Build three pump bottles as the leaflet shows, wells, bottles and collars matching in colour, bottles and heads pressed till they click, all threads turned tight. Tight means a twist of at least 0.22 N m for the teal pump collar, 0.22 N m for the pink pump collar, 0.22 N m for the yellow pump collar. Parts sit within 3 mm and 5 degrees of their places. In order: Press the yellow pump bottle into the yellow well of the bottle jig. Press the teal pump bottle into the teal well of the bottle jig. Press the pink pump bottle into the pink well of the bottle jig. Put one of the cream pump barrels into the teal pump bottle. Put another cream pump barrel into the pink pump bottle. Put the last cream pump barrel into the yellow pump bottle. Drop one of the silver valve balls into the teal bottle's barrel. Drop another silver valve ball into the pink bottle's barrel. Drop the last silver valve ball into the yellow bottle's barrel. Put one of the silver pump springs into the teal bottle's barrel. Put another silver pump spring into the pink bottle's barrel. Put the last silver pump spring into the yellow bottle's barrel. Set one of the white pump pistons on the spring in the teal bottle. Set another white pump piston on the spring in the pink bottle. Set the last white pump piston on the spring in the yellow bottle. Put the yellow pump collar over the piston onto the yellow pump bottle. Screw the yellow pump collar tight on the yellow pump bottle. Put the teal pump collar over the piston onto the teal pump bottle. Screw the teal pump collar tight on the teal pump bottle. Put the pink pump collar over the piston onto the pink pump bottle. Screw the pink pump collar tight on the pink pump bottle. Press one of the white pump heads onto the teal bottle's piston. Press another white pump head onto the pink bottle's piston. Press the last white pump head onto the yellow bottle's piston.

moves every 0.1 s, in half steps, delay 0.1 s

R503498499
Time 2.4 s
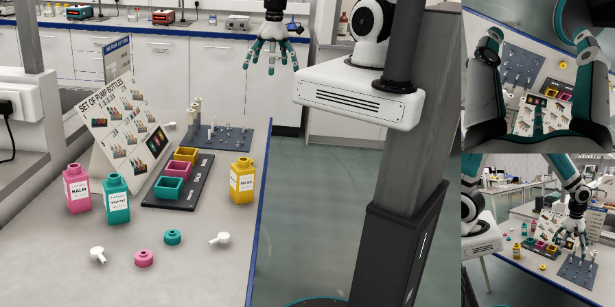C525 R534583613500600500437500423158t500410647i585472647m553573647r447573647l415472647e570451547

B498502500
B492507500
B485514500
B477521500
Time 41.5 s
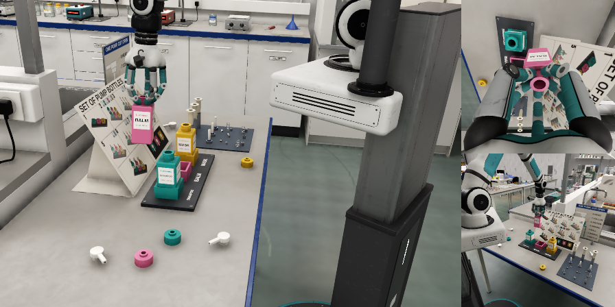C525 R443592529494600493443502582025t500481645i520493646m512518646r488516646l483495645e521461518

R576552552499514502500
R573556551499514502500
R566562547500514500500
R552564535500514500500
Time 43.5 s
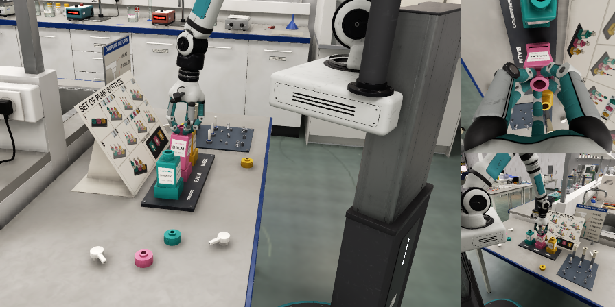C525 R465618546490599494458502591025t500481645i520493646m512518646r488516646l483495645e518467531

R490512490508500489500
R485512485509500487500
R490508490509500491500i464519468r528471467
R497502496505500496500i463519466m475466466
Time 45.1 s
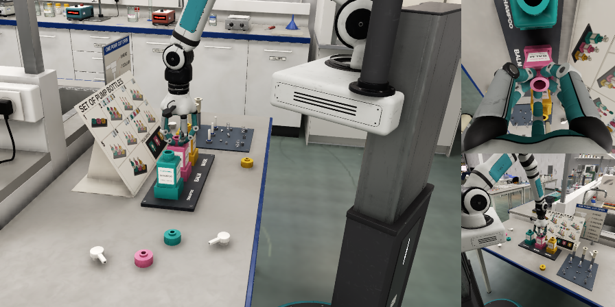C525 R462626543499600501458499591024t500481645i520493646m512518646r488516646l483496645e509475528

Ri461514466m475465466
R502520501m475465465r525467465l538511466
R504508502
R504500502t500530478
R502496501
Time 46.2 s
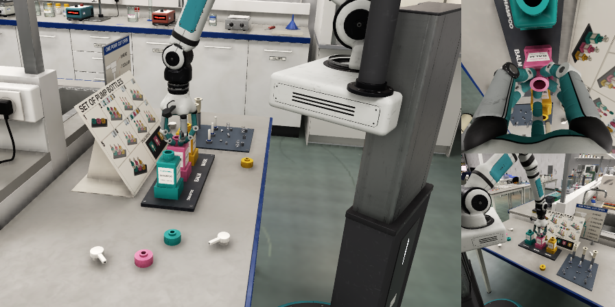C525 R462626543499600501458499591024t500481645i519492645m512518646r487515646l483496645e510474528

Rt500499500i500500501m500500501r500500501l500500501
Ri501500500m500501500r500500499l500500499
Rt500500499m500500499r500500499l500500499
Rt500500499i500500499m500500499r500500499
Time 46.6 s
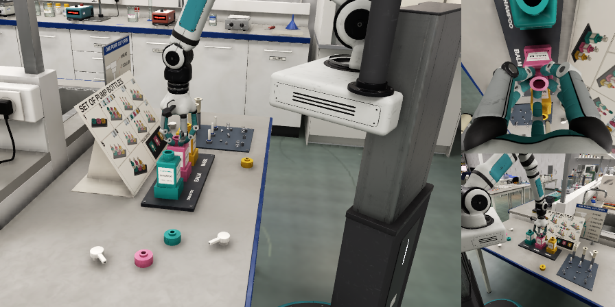C525 R462626543499600501458499591028t500479646i521491647m513519647r486516647l481495646e510474528

Rt500498499i502500499m501502499r499502499l498500499
Rt500493500i507499500m504506500r496507500l492498500
Rt500491501i509499500m505506500r495509500l489496501
Rt500494501i506499501m504504501r497506501l492496502
hold
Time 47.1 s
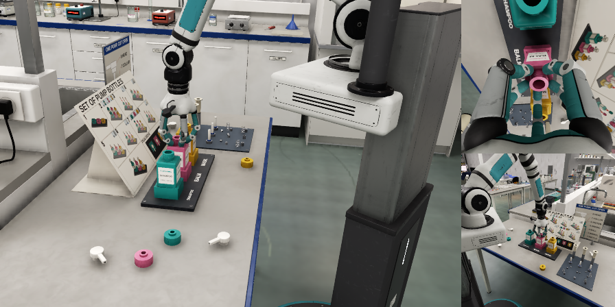C525 R462626543499600501458499591041t500472646i527491646m516524646r483522646l474493645e510474528

Rl500499501
hold
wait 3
R504492500i499501500m499499500r501499500
R504470500t500503499i495502498m497496498r503496498l505502498
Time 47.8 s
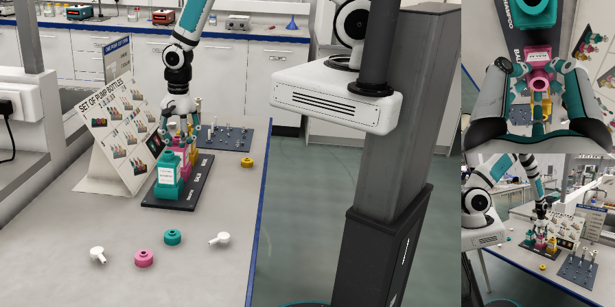C525 R462626543499600501458499591046t500469646i530490647m519525647r481525647l471490647e510474528

R503446506500502500500t500501501i499501500m499499500r501500500l501500500
R505438532500510500500
R506442565500516500500t500499501
R508458591500518500500l499500500
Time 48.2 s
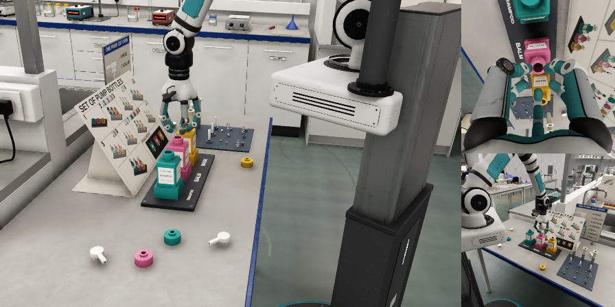C525 R462615548499600501463499593043t500470647i528491646m517524647r483524646l473491647e516468528

R509474605500520500500
R506486610500520500500
R506494610500520500500
R509498609501520498500
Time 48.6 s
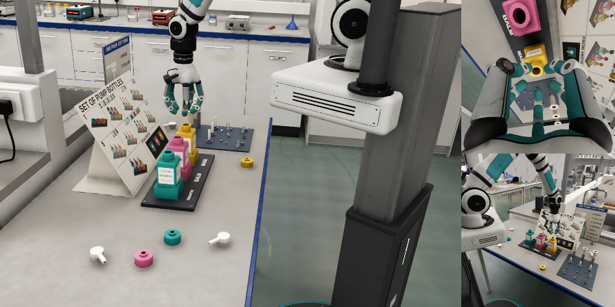C525 R463610571499600500477500597044t500470647i528491647m517524647r482524646l472491647e520468538

R509500609501520498500
R509502609500520500500
R509508609500520500500
R508518607502520501500
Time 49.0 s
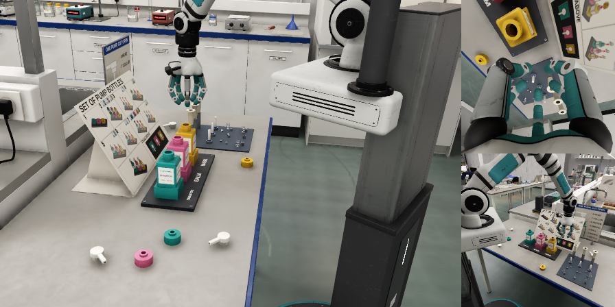C525 R464611596500600500492500600044t500470647i528491647m517524647r482524647l472491647e521475550

R508528600502520501500
R507536572502516501500
R505540541502512501500
R502524517
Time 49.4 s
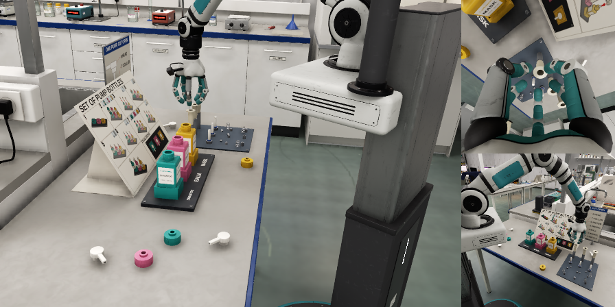C525 R465618615500600500506500600044t500470647i528491647m517524647r482524647l472491647e520486561

R503506504502502501500
hold
R501498498
R501502498
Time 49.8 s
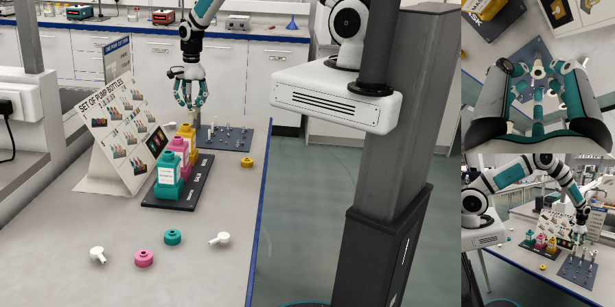C525 R465620616499600500508500600044t500470647i528491647m517524647r482524647l472491647e520489563

R501520498
R501538498499500497500
R500544500
R501538498
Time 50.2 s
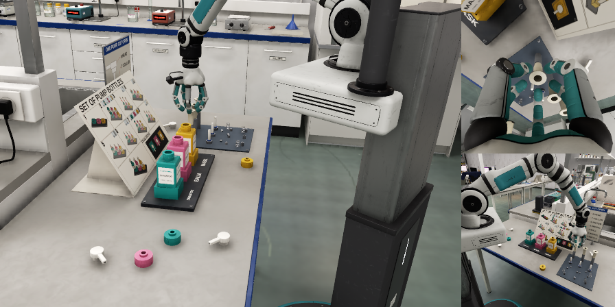C525 R465625616500600500508500600044t500470647i528491647m517524647r482524647l472491647e518492564

R503520499
hold
hold
R503500499t500503500i498500500m499498500r501499500l502501500
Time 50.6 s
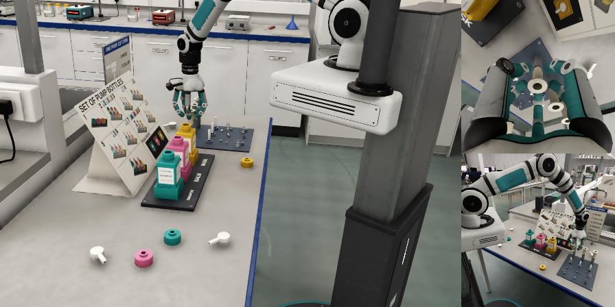C525 R465630616501600500508500600044t500470647i528491647m517524647r482524647l472491647e517496565

R503500499t500506500i495501500m497495500r503496500l505502500
Rt500509500i492502500m495493500r505493500l508503500
Rt500510500i490503500m494491500r506491500l510503500
Rt500511500i489504500m493491500r507491500l511503500
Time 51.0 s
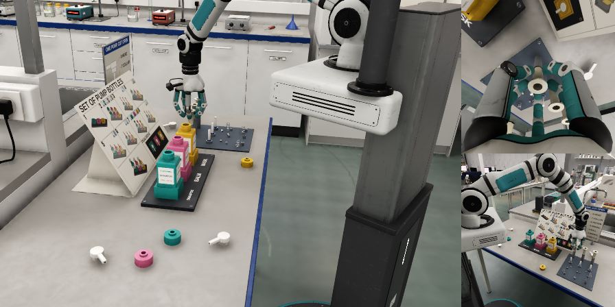C525 R465631616501600500508500600034t500476647i524492647m515520647r485521647l476492647e517496565

Rt500506500i494502500m496495500r505493500l506502500
Rt500505499i494502499m496495499l506502499
Rt500507496i492502495m494493495r505493495l508503495
Rt500516490i480506487m487482486r513482486l520507487
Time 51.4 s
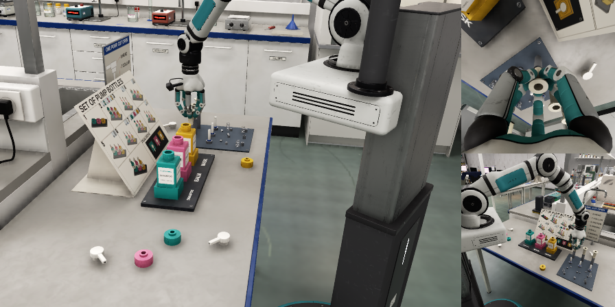C525 R465630616501600500508500600017t500484648i515495647m510514648r490514648l484495647e517496565

Rt500522485i472509479m482475477r518475477l528509478
Rt500520487i475508482m483477480r517477480l526508481
Rt500521487i474508481m482477479r517477480l527508481
Rt500522485i472509479m480476477r518476478l528508479
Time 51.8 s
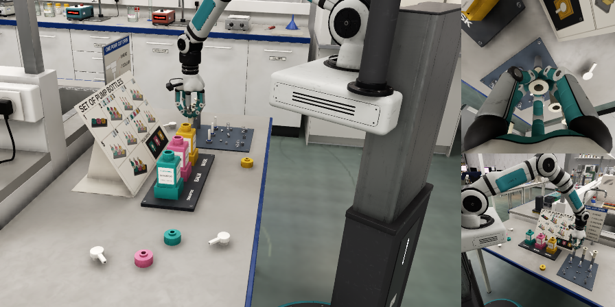C525 R465631616501600500508500600014t500486646i514496646m510512646r491513646l486496646e517496565

Rm480475477
hold
R503492499
R503468499
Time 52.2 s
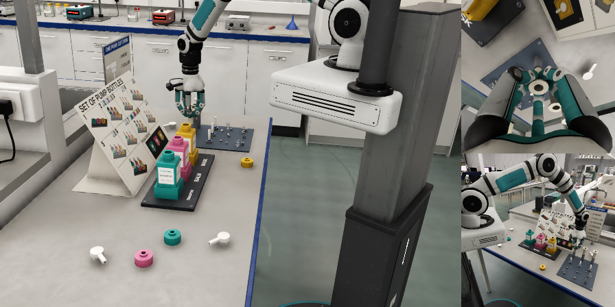C525 R465630616501600500508500600014t500486646i514496646m510512646r491513646l486496646e517496565

R502442501
R502424501
R499418493
R483428468
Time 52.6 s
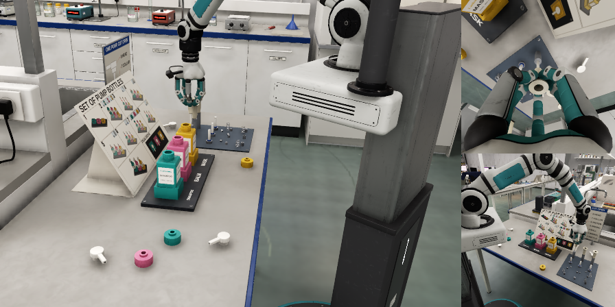C525 R465617616500600500508500600014t500486646i514496646m510512646r491513646l486496646e519489563

R468444437m479475476r519476477l528507479
R465452417500500500500
R471456407
R480460403
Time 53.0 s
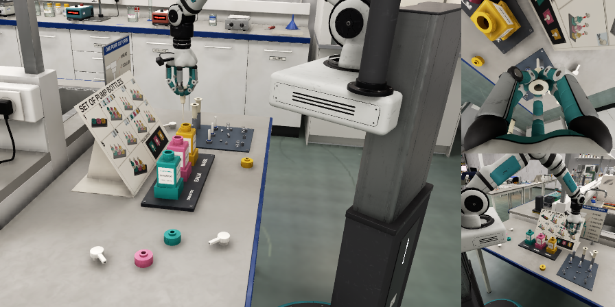C525 R458605601500600501508499600014t500486646i514496646m509512646r491512646l486495646e520479553

R488464400500500500500i472508479r520476477l528508479
R495468400
R499470400
R503472397
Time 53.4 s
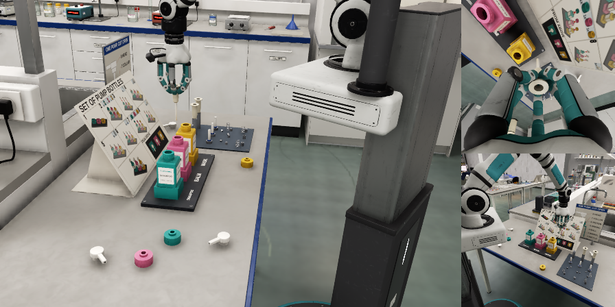C525 R455598579500600501508499600014t500486646i514496646m509512646r491513646l486495646e521469541

R506472396500500500500
R508474397
R508474397
R508476397
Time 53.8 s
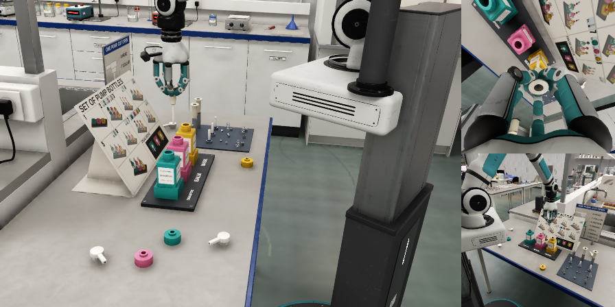C525 R456592556500600502508498600014t500486646i514496646m509512646r491513646l486495646e525461529

R507476399499500502500
R507482406
R506486417
R506492426
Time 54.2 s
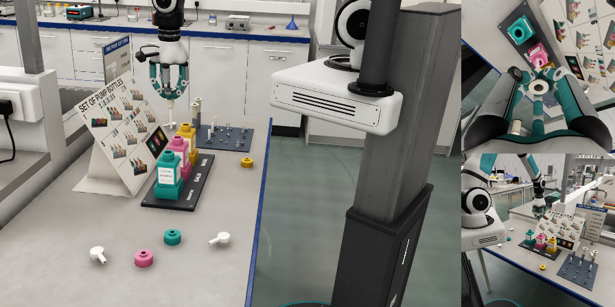C525 R457588536499600502508498600014t500486646i514496646m509512646r491513646l486495646e530455518

R505498432
R506510438
R505522444
R506542464500500500500
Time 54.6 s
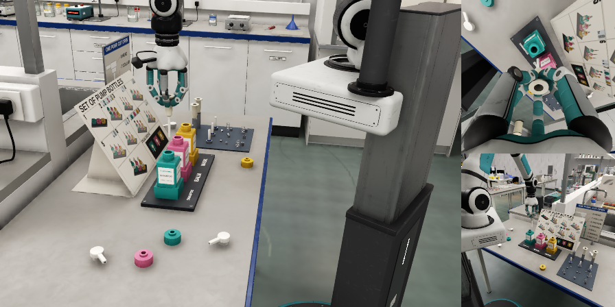C525 R458589519499600502508498600014t500486646i514496646m509512646r491513646l486495646e531454512

R503558486
R504566497
R504566502
R504560502i472507479m479475475r521477477
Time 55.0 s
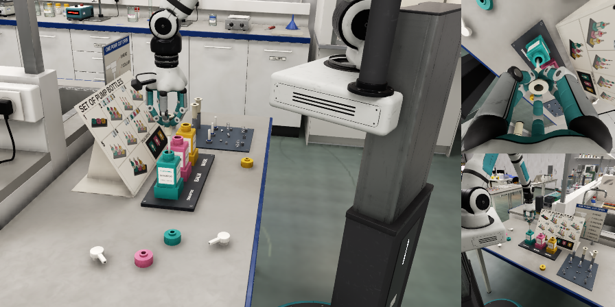C525 R458603515500600502508498600014t500486646i514496646m509512646r491513646l486495646e523459511

R503550499
R503528499
hold
R504498502
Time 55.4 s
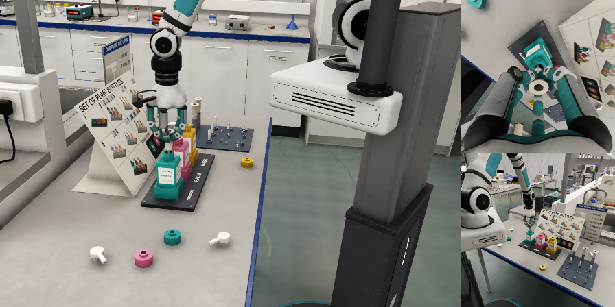C525 R458612515500600502508498600014t500486646i514495646m510512646r491513646l486496646e516465511

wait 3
R503498499
hold
hold
R502498501
Rt500523485i472508480m478476475l528507480
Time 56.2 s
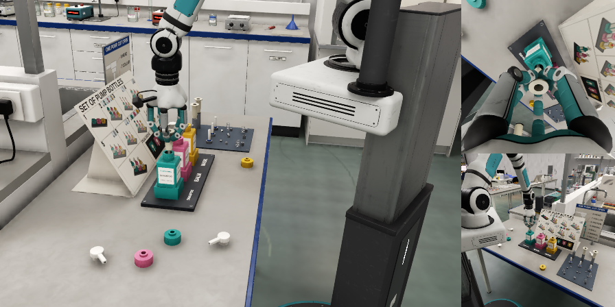C525 R458612516500600502508498600014t500486646i514495646m510512646r491513646l486496646e516465511

hold
R502504501
R502516501
R501522503
R502518501497500501500
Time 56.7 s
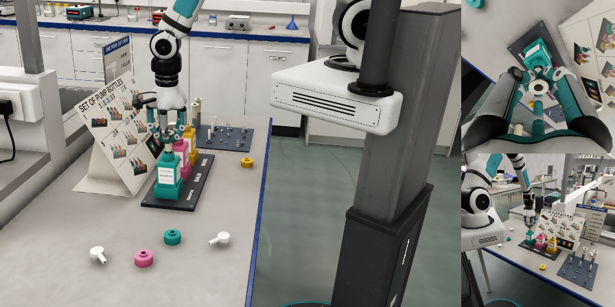C525 R458614516500600502508498600014t500486646i514495646m509512646r491513646l486496646e515466511

R503512499497490501500
R503508499500476500500t500522485i473508480m478476476l527506481
R503504499502468501500
R502502501500464500500
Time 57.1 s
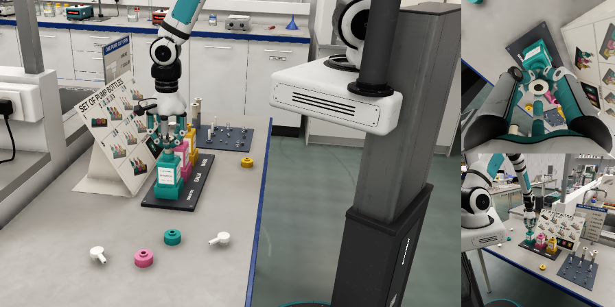C525 R458617516500600501502499600014t500486646i514495646m509512646r491513646l486496646e513468512

R504502502500464500500
R504502502500464500500
R504500500499464502500
R503500499499464502500
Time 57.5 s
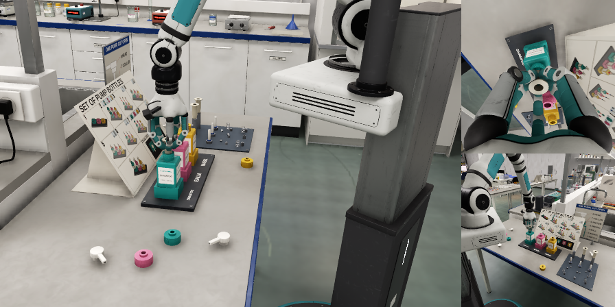C525 R458618516499600501472499596014t500486646i514496646m509512646r491513646l486495646e512469512

R504500500500472500500
hold
hold
R502498501
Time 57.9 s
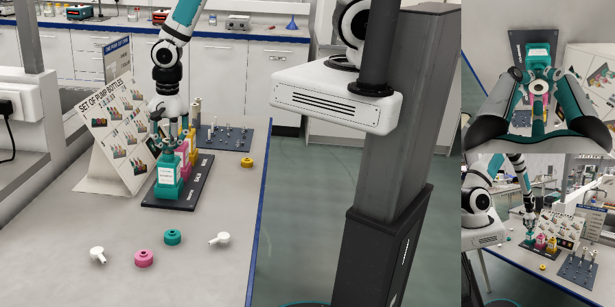C525 R458619516499600501454499589014t500486646i514496646m509512646r491513646l486495646e512469512

hold
R502504501
R504512500
R504514500t500512493i485504491m487487489r511487490l515504491
Rt500501500i499500500m500499500r500499500l501500500
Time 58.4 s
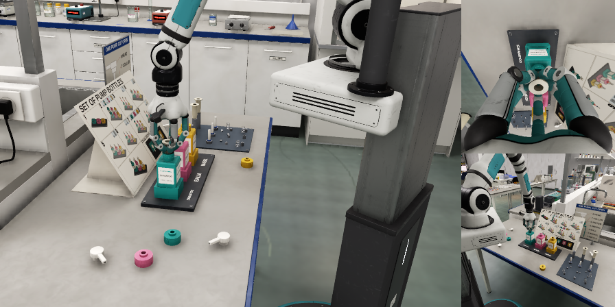C525 R458620516499600501454499589014t500486646i514496646m509512646r491513646l486495646e511470512

R502498501t500499500i501500500m500501500r500501500l499500500
hold
Rt500500499i500500499m500500499r500500499l500500499
Rt500500499i500500499m500501499r500501499l500500499
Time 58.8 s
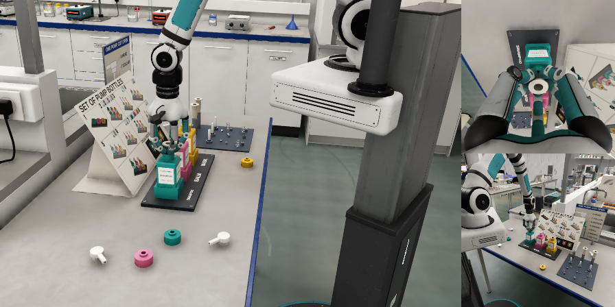C525 R458621516499600501454499589018t500484647i516495646m510514647r489514647l484495646e510470512

Rt500495499i504498499m503504499r498504499l496498499
Rt500490500i509497500m505508500r495508500l491497500
Rt500488500i512496500m506510500r493509500l488496500
Rt500491500i510497501r495507501l491497501
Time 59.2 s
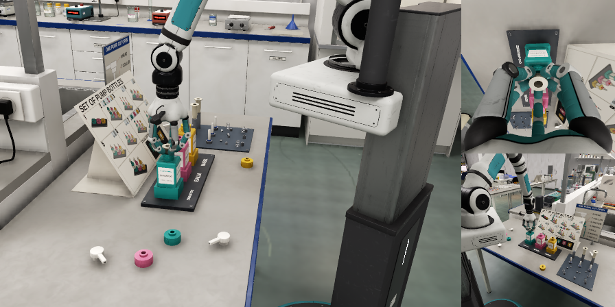C525 R458621516499600501454499589027t500479646i519494645m513517646r487518646l481493645e510470512

Ri505498501m503504501
hold
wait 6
R503496499
hold
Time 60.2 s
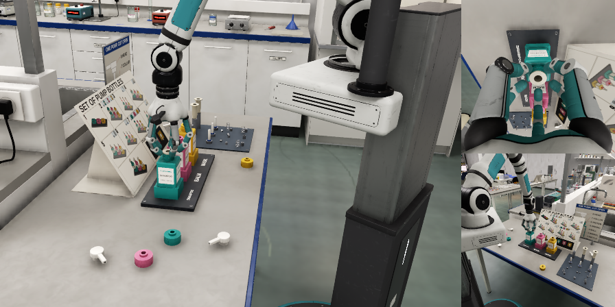C525 R458621516499600501454499589044t500470646i528491647m518525647r483524647l472491646e510470512

R504484500
R504458502
R505442521500504500500
R509442550500508500500
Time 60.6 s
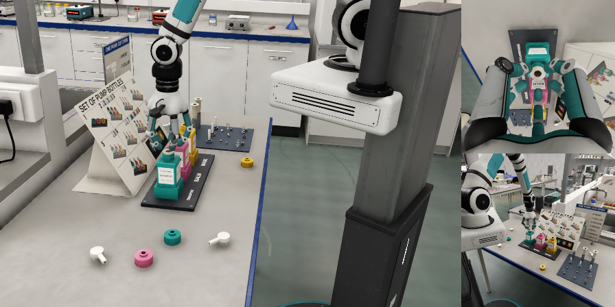C525 R458615516499600501454499589044t500470646i528490647m518525647r483524647l472491646e513468512

R509456580500512500500
R510472599500514500500
R512486604500514500500
R512494604501514498500
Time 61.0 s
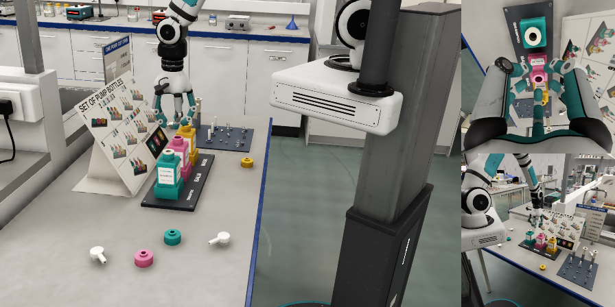C525 R459607532499600501461499592044t500470646i528490647m518525647r483524647l472491646e520463519

R512500604501514498500
R511502606500514500500
R511502606500514500500
R511502606500514500500
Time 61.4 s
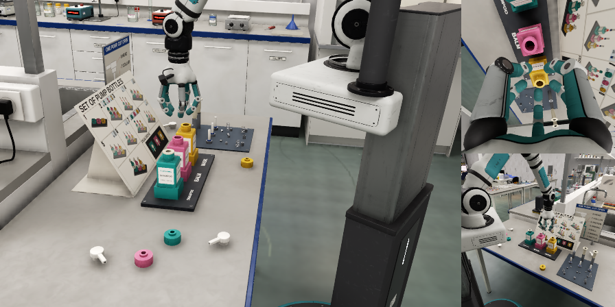C525 R461607558499600500473500596044t500470646i528490647m518525647r483524647l472491646e521465531

R511502606503514499500
R514504605503514499500
R514504605500514500500
R511502606500514500500
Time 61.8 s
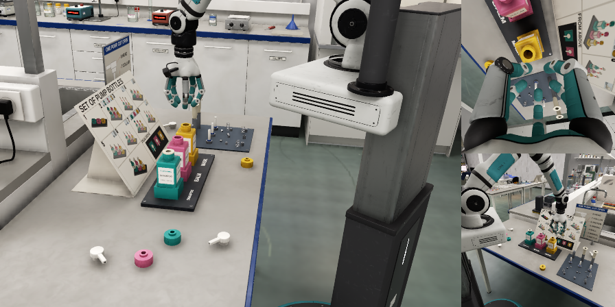C525 R463608582500600500484500599044t500470646i528490647m518525647r483524647l472491646e521470542

R511504606502514501500
R511504606502514501500
R512506604502514501500
R512510604500514500500
